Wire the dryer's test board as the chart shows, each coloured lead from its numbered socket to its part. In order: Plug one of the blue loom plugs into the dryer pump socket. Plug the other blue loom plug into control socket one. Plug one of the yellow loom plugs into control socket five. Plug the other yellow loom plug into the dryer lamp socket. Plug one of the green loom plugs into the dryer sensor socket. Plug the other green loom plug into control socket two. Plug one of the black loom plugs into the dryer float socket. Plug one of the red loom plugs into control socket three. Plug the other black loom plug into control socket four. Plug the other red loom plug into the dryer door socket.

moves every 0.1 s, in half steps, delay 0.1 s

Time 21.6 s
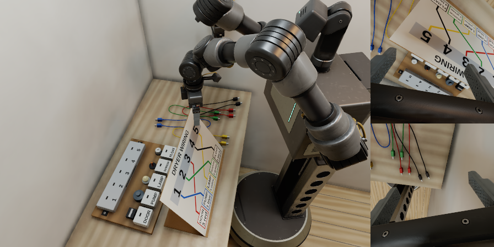C550 R527682521500600500490500600110e516602460 L498682416500600500510500400110e543585370

hold
R500496500 L500496500
R500486500e500486500 L500486500e500486500
R500472500e500472500 L500472500e500472500
R502460499e500460500 L502460499e500460500
R502450499e504454499 L502450499e504454499
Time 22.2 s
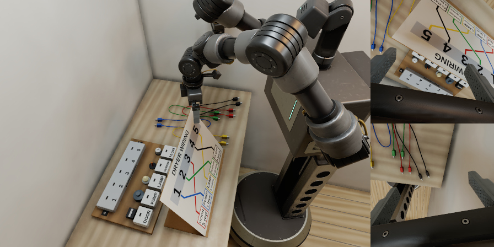C550 R527678521500600500490500600110e517599460 L498678416500600500510500400110e543583370

R500444500e506450498 L502444499e504452499
R500450500e502454499 L500450500e502454499
R502458499e500458500 L500458500e500458500
R500460500e500458500 L500460500e500458500
R500458500e500458500 L500460500e500458500
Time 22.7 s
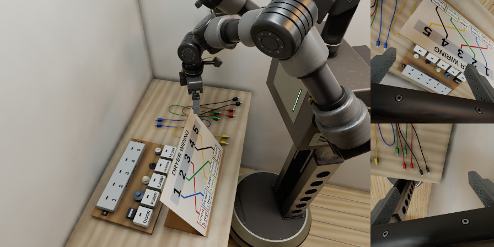C550 R528665521500600500490500600110e517587460 L498665416500600500510500400110e544571370

R500458500e500458500 L500458500e500458500
R500458500e498458501 L500458500e500458500
R500458500e498458501 L502458499e500458500
R500458500e498458501 L500458500e498458501
R500458500e500458500 L499458498e499458498
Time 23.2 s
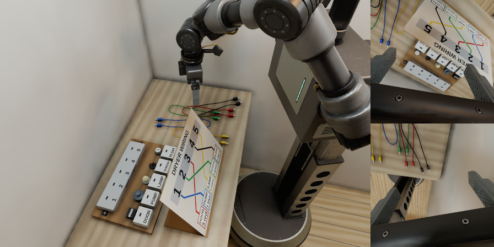C550 R527654521500600500490500600110e517576460 L498654416500600500510500400110e544560370

R500460500e500460500 L500460500e500458500
R502468499e496464501 L502468499e496462501
R502480499e492474503 L502480499e494472500
hold
L498500501
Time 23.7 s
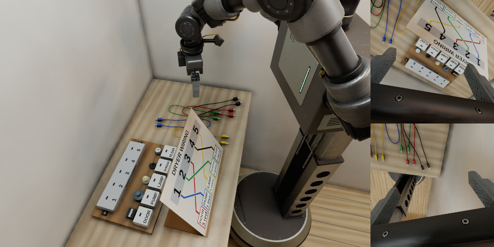C550 R528646521500600500491500600110e516566460 L498646415500600500510500400110e543550370

hold
hold
hold
B500500502
B500500508
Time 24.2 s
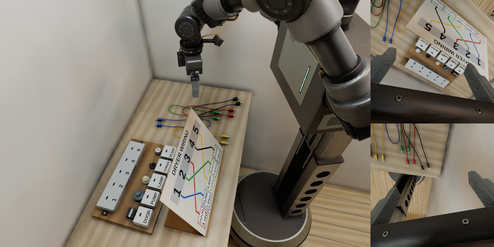C550 R527646521500600500490500600110e516566460 L498647416500600500510500400110e543550370

R499500498 B500500517
B500500527
L500500494 B500500536
R498498494 B500500544
B500500552
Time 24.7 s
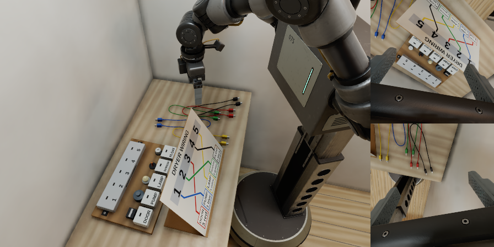C550 R519646513500600500482500598110e514566453 L499647405500600500518500402110e547550365

B500500560
B500500566
B500500572
B500500576
L502498496 B500500579
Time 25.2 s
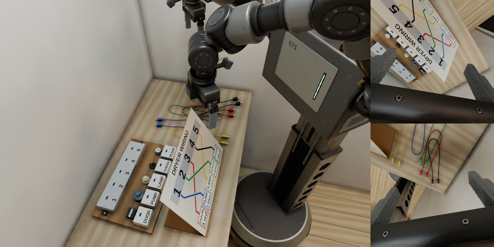C550 R499646488500600500459500591110e509566430 L506646379500600500541500409110e561550352

B500500581
R502498498 B500500582
B500500582
B500500581
B500500580
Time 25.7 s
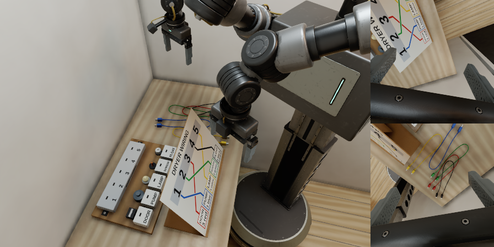C550 R485646455500600500436500577110e511566398 L521646351500600500564500423110e584550339

R500500500 B500500576
B500500573
B500500567
R501500503 L499500502 B500500560
B500500553
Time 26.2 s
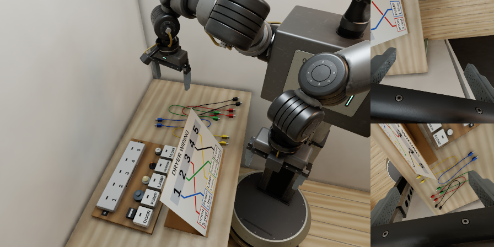C550 R480646415500600500416500554110e521566371 L546646327500600500584500446110e607550335

B500500544
B500500536
R499500504 L498500503 B500500527
B500500517
R499500504 L497500503 B500500508
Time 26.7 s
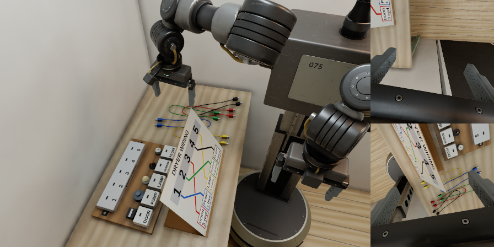C550 R483646397500600500409500542110e529566358 L559646319500600500591500458110e620550335

R497500503
hold
hold
hold
hold
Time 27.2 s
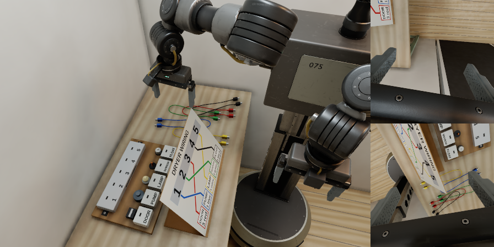C550 R482646397500600500409500541110e530566357 L559646319500600500591500459110e621550335

R504500532512500492470 L500520516505502504500
R505500568524498484500 L495542533510506506500
R507494596534498476500 L491562550518508510500
R511484610540498472500 L490570560521510513500
R521472616544500464500 L493574573525510514500
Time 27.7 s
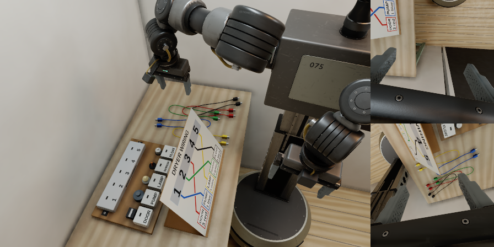C550 R484645412512598517409504541080e524569356 L559656326495599509589508455110e621553330

R529458610544504461500e448544490 L494570580528506514500
R534446598541506459500e450546491 L499562587529504515500
R538436588539510457500 L503552595531502516500
R538428575537512458500 L505542602537498516500
R536420560535516456500 L505532605539496516500e505568446
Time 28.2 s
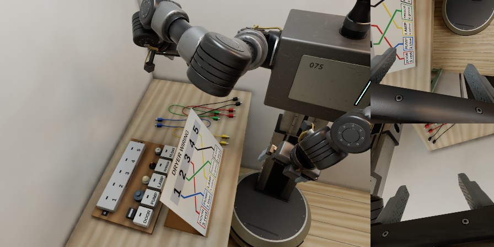C550 R492633437545576547415520549080e510580354 L558672349483592534584531456110e620567315

R533412542534520455500 L508520607541494514500
R529410522531522455500 L509508606542490513500
R521408503531524455500 L510496604543486511500
R515408486531526455500 L513486598545484510500e507578458
R502414467531528458500 L513478586543484505500
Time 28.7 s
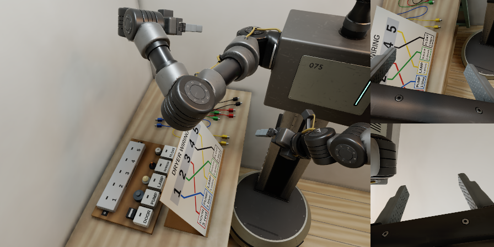C550 R499610444577538551437533570080e494606353 L560675377469571563582553480110e621586301

R492422451532528459500 L511474576540484503500
R480434435532528459500 L507476562531486503500
R469450423532528459500 L506482545523490501500
R460468412534528461500 L503488527513494500500
R455484405536528462500
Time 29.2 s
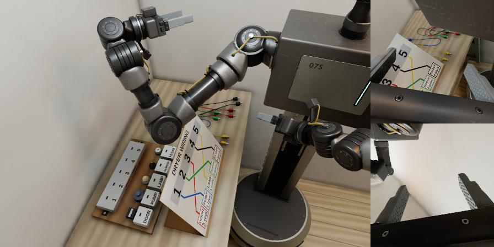C550 R494593428593495535468528590080e473656381 L562670392459551576582557506110e622602295

R452504403536530462500
R448522405533532462500
R445540408534532463500
R444554415532534467500
R446568422532536469500
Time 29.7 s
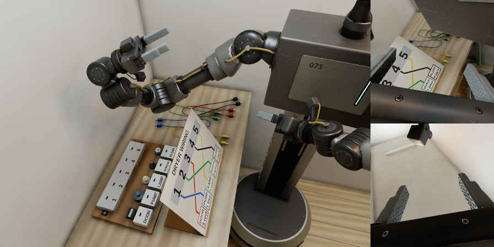C550 R482596407591460507495507600080e466674429 L563670393459550576582557507110e622603295

R447576430530536471500
R449584437531538474500
R451590444531540476500e504452599
R453594454528540480500
R452600461527542481500e509458569
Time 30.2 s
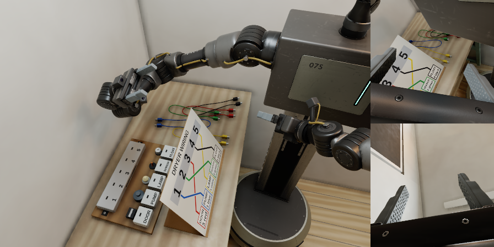C550 R467619388571441461529475592080e466664462 L563670393459550576582557507110e622603295

R452602469529544485500e507452559
R453606478529544488500e503450548
R454608486529546491500
R456610493528548492500
R456610502528548495500
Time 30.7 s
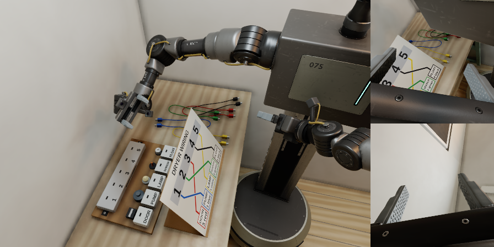C550 R454647382540448424557450565080e468653476 L563670393459550576582557507110e622603295

R457612510530548496500
R459610520530548499500
R460606528531546501500
R460606537531546503500
R464606545531546503500
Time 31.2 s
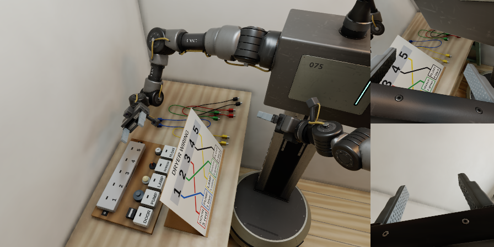C550 R444672386506468405574438526080e469646482 L563670393459550576582557507110e622603295

R468602552531546503500e510496516
R470602562533548505500e510496516
R474594567534546506500e516502522
R478590574533544505500e525506529
R485586579534544503500e526510528
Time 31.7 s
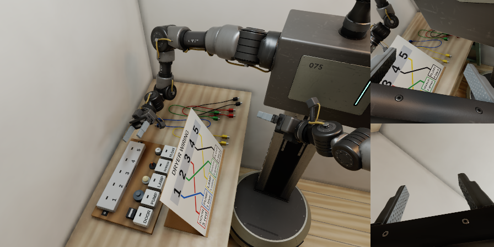C550 R435701403463499407576442470080e473646487 L563670393459550576582557507110e622603295

R491584584534546503500e530516529
R494578590534546503500
R501574594534544500500
R509570597534546498500
R517566597534546495500
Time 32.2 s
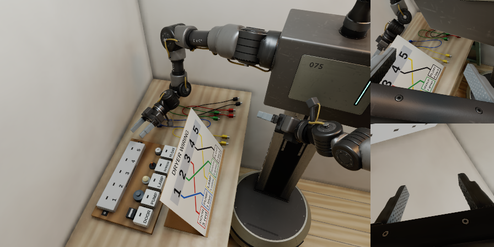C550 R433722426430523433556460428080e481650495 L563670393459550576582557507110e622603295

R525560596533544492500
R533558597533546489500
R541554596532546488500
R551550594530544484500
R560546589528542480500
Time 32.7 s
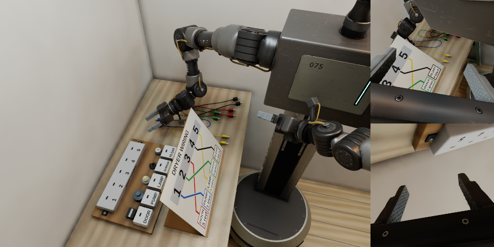C550 R442738451414544475518482403080e494657503 L563670393459550576582557507110e622603295

R565542580525540477500
R558532561520532480500
R547522543513522485500
R526512522508512491500
R509504508
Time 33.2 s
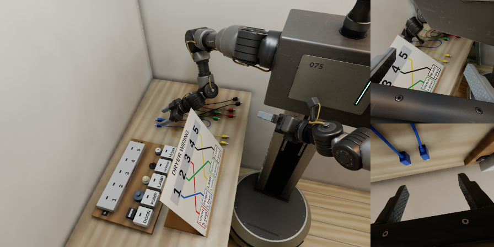C550 R456747468420560508489499401080e506663507 L563670393459550576582557507110e622603295

hold
hold
R492518501500494500460
R486538501499488502460
R482546503499486502460
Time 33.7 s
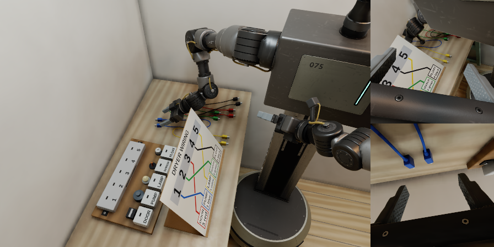C550 R456749468420560507491500400074e506663507 L563670393459550576582557507110e622603295

R482546503500488500468
R483542501
R484536500
R484530500
R487524500
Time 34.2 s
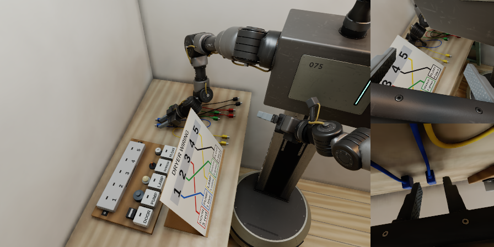C550 R451760469420560502498500400034e505667504 L563670393459550576582557507110e622603295

R494514500
R500506500
hold
hold
R500498500500500500466
hold
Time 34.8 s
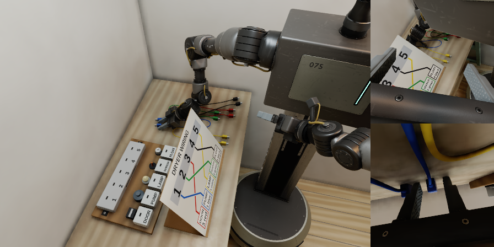C550 R450763469420560502498500400034e505669503 L563670393459550576582557507110e622603295

R500500500
hold
R502498501
R507482501
R511462499
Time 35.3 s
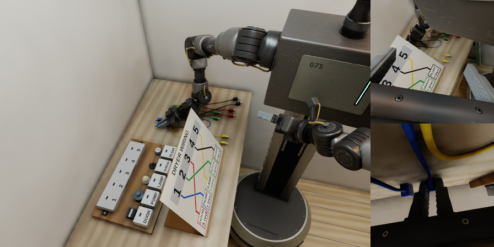C550 R450763469420560502498500400012e505669503 L563670393459550576582557507110e622603295

R515448497
R514444499
R510462501
hold
hold
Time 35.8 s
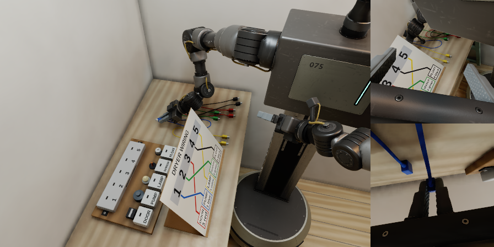C550 R453752469420560502498500400012e503661506 L563670393459550576582557507110e622603295

hold
hold
R486502485495510490500
R470502471492520482500
R460502460489524480500
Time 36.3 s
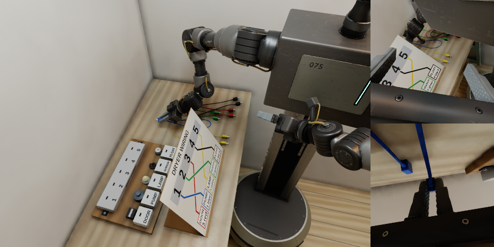C550 R452752468421562503495499400012e501661506 L563670393459550576582557507110e622603295

R460502458487524478500
R464500459487522478500
R469494460486520480500
R474490459486518480500e506502505
R477484453484516478500e526530509
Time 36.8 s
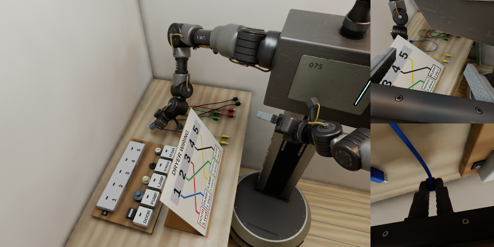C550 R442752457435575510474490404012e488652501 L562670393459550576582557507110e622603295

R476478442481512476500e524548497
R471472430478512473500e503552479
R473464418475510471500e469532457
R476456408472506468500
R482450402473504466500
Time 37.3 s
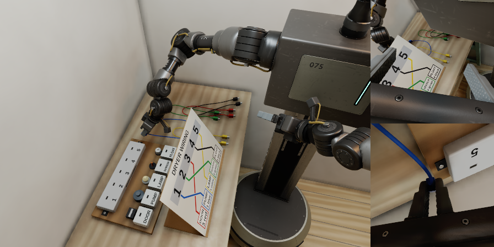C550 R435746441453588501460479411012e490661497 L563670393459550576582557507110e622603295

R487448399473506466500
R491450397476510466500e427464434
R497454394475514465500e430460429
R501464392476520466500
R508474393478528468500
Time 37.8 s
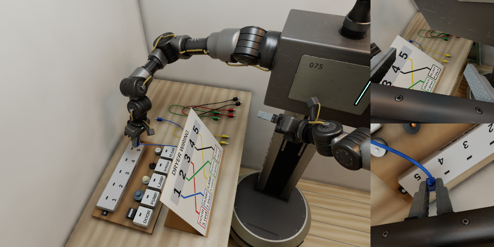C550 R431733415479596482446473421012e472654481 L563670393459550576582557507110e622603295

R514482395481536467500
R520492401482542469500
R523502409484546473500e485524444
R525510419487548475500
R523512433487548478500
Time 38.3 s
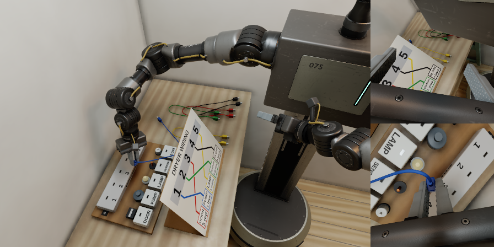C550 R434729389496595469416480449012e463655464 L563670393459550576582557507110e622603295

R524514442487548481500
R522514450487548484500
R519516456488548487500
R518518460488548490500
R517518465488546492500
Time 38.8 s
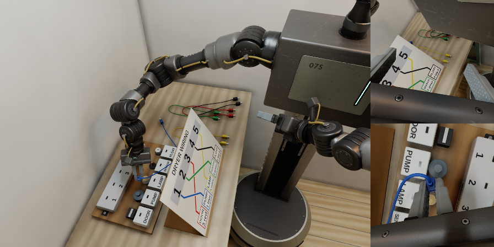C550 R440733374496591460401492491012e466667458 L563670393459550576582557507110e622603295

R517522468488544492500
R516524469490540494500
R515532473493528496500
R513536479496514499500
R508526488498506499500
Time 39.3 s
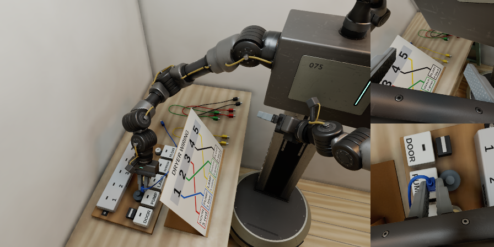C550 R444739366486588455404499527012e473678455 L563670393459550576582557507110e622603295

hold
hold
hold
R502512501
R504522501
R504524501
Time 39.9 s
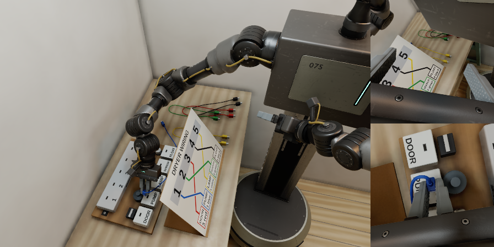C550 R445743364486588454405500530012e475681454 L563670393459550576582557507110e622603295

R502516501
R503510500
R504506498
R503506497
R500506494
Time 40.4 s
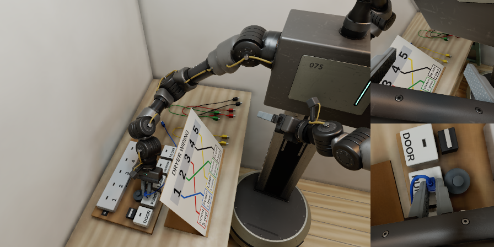C550 R445747364485588454405499530012e476683454 L563670393459550576582557507110e622603295

R500506494494498500500
R500508494487498502500
R500506497482500506500
R501506498479500506500
R500508500485500505500
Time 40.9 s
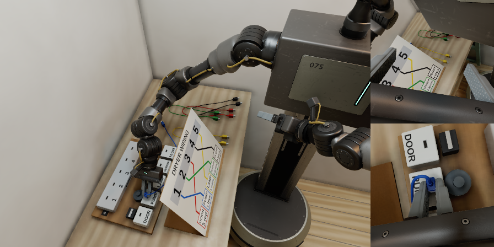C550 R445748364484584448404500529012e479685458 L563670393459550576582557507110e622603295

R500510500492500503500
hold
R500506500
hold
hold
R500512500
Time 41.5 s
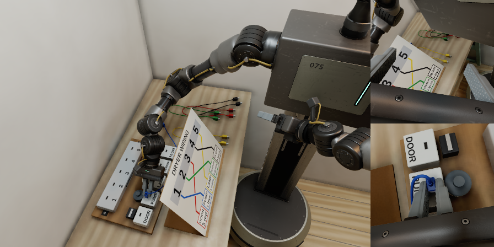C550 R446748364481579442404499529012e482686463 L563670393459550576582557507110e622603295

R500518500501500498500
R500522500
R500526500
R500526500
hold
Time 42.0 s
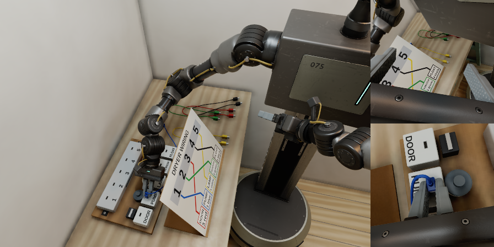C550 R446750364481578441404499530012e483687462 L563670393459550576582557507110e622603295

R500512500
R500504500
R500500500
R500496500
R500494500
